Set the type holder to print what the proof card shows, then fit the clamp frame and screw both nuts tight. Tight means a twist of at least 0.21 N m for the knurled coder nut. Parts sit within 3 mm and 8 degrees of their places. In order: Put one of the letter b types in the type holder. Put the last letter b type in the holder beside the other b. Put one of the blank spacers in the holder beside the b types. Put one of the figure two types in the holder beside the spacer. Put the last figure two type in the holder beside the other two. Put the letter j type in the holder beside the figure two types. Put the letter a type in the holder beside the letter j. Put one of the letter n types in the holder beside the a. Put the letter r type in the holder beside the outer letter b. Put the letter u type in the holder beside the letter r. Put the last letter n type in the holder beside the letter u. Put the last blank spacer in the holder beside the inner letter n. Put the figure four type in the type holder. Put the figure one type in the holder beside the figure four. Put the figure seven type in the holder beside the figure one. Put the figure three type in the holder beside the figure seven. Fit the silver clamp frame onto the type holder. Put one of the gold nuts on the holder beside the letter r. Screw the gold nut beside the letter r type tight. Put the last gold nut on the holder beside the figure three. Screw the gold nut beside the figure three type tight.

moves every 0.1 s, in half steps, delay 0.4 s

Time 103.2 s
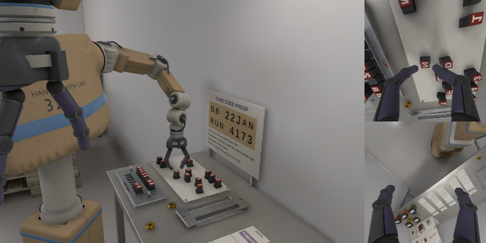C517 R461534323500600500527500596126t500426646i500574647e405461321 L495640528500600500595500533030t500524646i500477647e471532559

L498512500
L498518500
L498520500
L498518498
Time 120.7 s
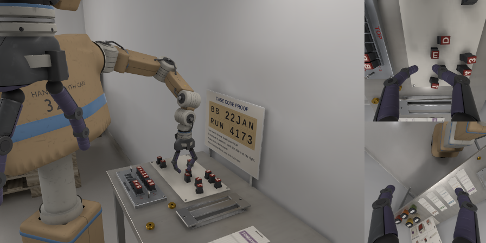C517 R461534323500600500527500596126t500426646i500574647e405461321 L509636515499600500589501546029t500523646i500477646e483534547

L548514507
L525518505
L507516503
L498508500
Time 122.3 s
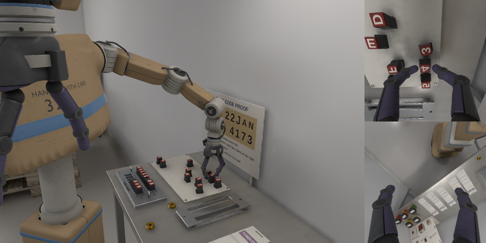C517 R461535323500600500527500596126t500426646i500574647e405461321 L535646520500600500589500545029t500523646i500477646e492542527

hold
Lt500496500i500504500
hold
Lt500496500i500504500
Lt500496500i500505500
hold
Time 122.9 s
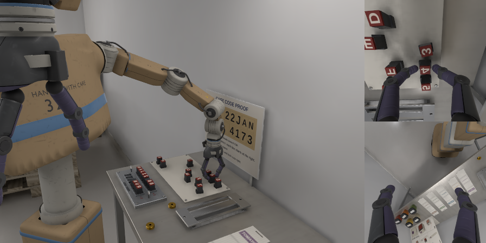C517 R461534323500600500527500596126t500426646i500574647e405461321 L535647520500600500589500545029t500523646i500477646e492543527

Lt500501500i500501500
Lt500496498i500508497
Lt500491496i500515494
Lt500487495i500518492
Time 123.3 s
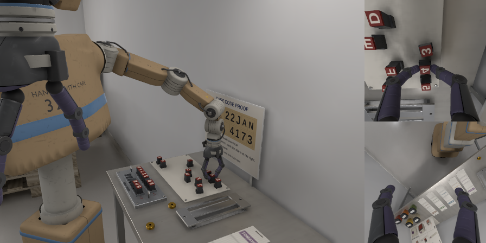C517 R461534323500600500527500596126t500426646i500574647e405461321 L535647520500600500589500545020t500519646i500482647e492542527

Li500517493
L496486499
L496466499
L488448500
L471434500e491452549
L442442495
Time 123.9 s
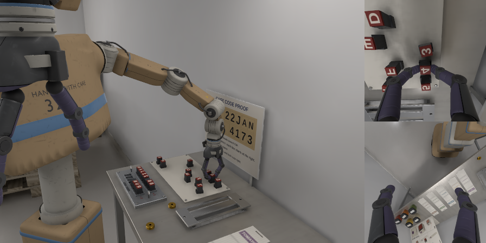C517 R461535323500600500527500596126t500426646i500574647e405461321 L535646520500600500589500545016t500517645i500484646e492542528

L411468493
L390488491
L384496490
L382498489
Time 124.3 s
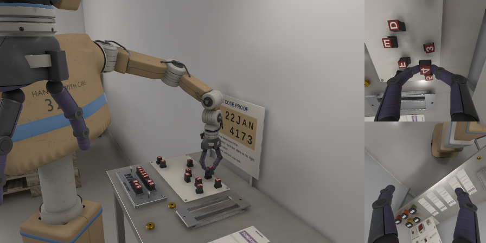C517 R461534323500600500527500596126t500426646i500574647e405461321 L529634519501600500589499545016t500517645i500484646e488533540

L382500491
L386500490
L386498490
L384498490
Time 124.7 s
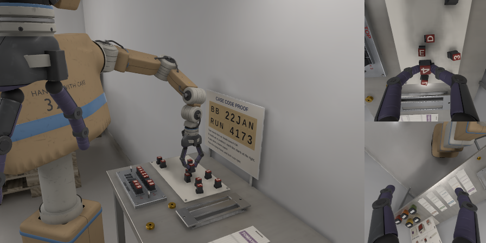C517 R461534323500600500527500596126t500426646i500574647e405461321 L508633517501600501589499545016t500517645i500484646e481532550

L386498490e482506514
L384500490e487510509
L386498490
L390498491
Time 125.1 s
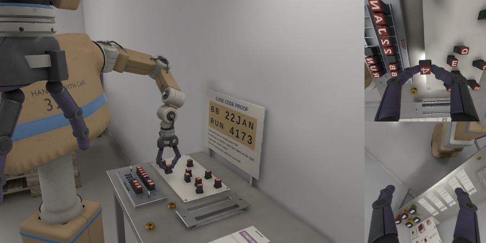C517 R461534323500600500527500596126t500426646i500574647e405461321 L480633514501600500589499545016t500517645i500484646e471533558

L400500491498500502500
L425512492
L465530497
L492536500
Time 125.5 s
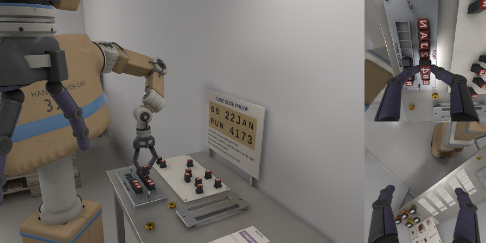C517 R461534323500600500527500596126t500426646i500574647e405461321 L456633512501600500589499545016t500517645i500484646e468536559

L502528502
L502514502
hold
hold
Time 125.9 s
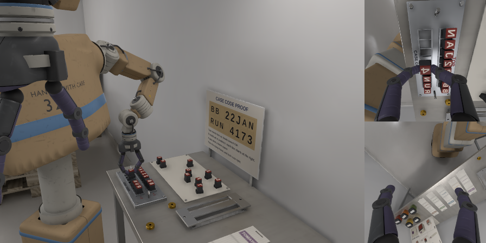C517 R461535323500600500527500596126t500426646i500574647e405461321 L447639511500600500589500545016t500517645i500484646e465542559

hold
L498498498
L498500498502500500500
L498504498
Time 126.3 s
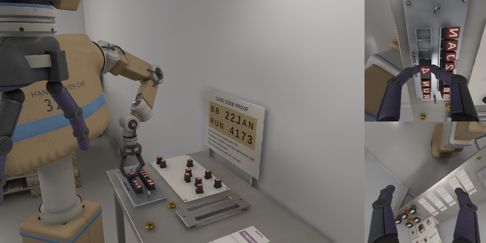C517 R461534323500600500527500596126t500426646i500574647e405461321 L447641511500600500589500545016t500517645i500484646e465542559

L498506498
L498506500
L498508502
L498508502
L498506500
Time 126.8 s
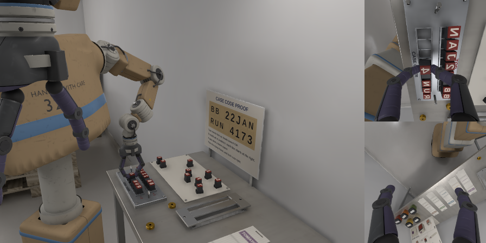C517 R461535323500600500527500596126t500426646i500574647e405461321 L447642510500600501589500545016t500517645i500484646e466544558

L498504500
hold
hold
hold
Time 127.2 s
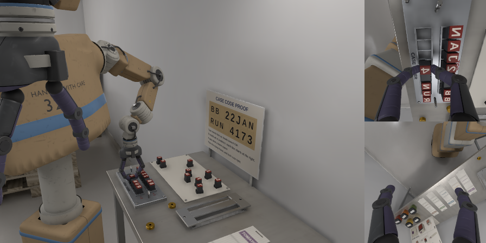C517 R461534323500600500527500596126t500426646i500574647e405461321 L447643511500600501589500545016t500517645i500484646e465544558

Lt500494498i500509497
Lt500499500i500501500
Lt500502500i500498500
Lt500504500i500496500
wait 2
Lt500501500i500498500
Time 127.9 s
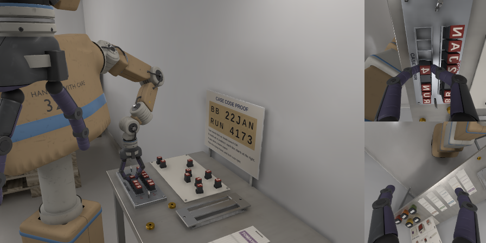C517 R461535323500600500527500596126t500426646i500574647e405461321 L447644511500600501589500545018t500518646i500483646e465545558

Lt500502500i500498500
L498486498
L496462501
L515452513
L545464534
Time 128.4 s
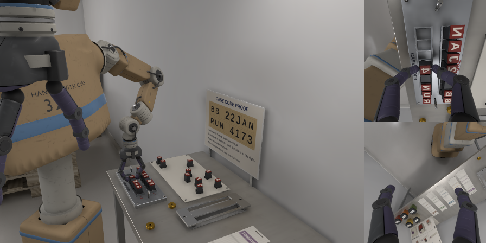C517 R461535323500600500527500596126t500426646i500574647e405461321 L447644511500600501589500545027t500522645i500478646e465544558

L567480552
L577492558
L581496561
L583498561
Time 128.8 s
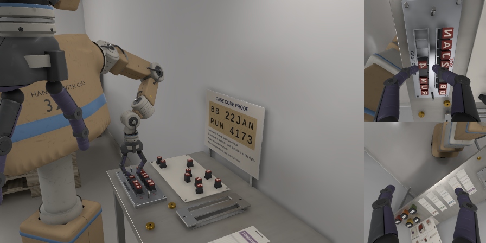C517 R461535323500600500527500596126t500426646i500574647e405461321 L452636514500600500589500545029t500523645i500478646e464537562

L583498561500502498500
L581498560
L579496558
L579496560
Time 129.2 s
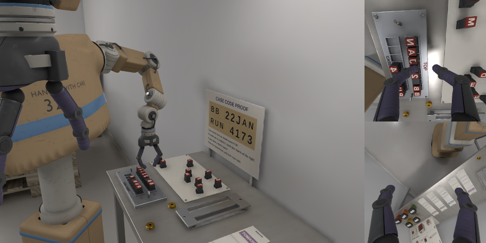C517 R461534323500600500527500596126t500426646i500574647e405461321 L469636527499600500589500545029t500523645i500478646e459528567

L583496561
L583498559502502500500
L576498554e535508479
L567498548e536508477
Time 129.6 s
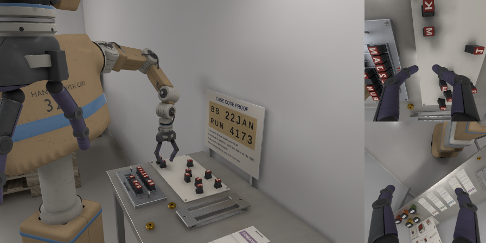C517 R461534323500600500527500596126t500426646i500574647e405461321 L487636541500600500590500544029t500523645i500478646e459526567

L555504540
L541512531
L524516520500500498500
L510516508
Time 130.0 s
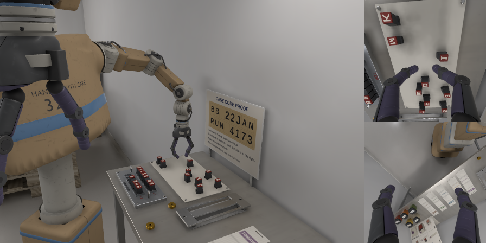C517 R461534323500600500527500596126t500426646i500574647e405461321 L504636553499600500590501544029t500523645i500478646e466528563

L500510500
hold
L496498499502500500500
hold
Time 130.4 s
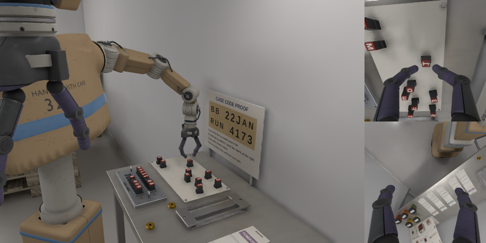C517 R461534323500600500527500596126t500426646i500574647e405461321 L511640558500600499590501543029t500523645i500478646e470532559

hold
L496506499
L496516501
L498520500
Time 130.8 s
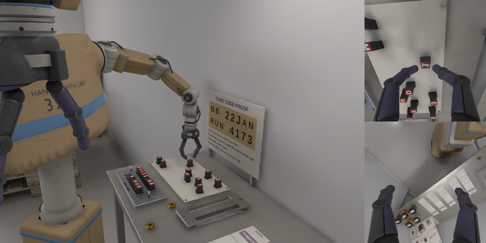C517 R461534323500600500527500596126t500426646i500574647e405461321 L511640558500600500590500543029t500523645i500478646e471532559

L500518498
L498514498
L498508498
hold
